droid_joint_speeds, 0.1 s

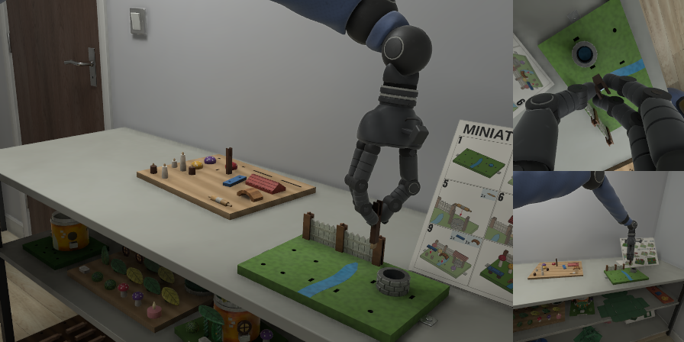R joints -20 118 -51 55 -45 59 -64, 260 -1174 143, -14 5 -99, -67 73 13, 0, tips 0 -13 176, 15 15 179, -15 2 175. Torso joints 609. Base. Camera -589 -1388 475, 85 44 -30, 47 -88 2

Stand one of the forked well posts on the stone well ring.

[-0.08, -0.11, 0.06, -0.05, 0.06, -0.06, 0.03, 1.00, 0.000, 0.000, 0.000, 0.000, -0.013, -0.010, 0.000, 0.000, 0.000, -0.001, 0.000, 0.000, 0.00]
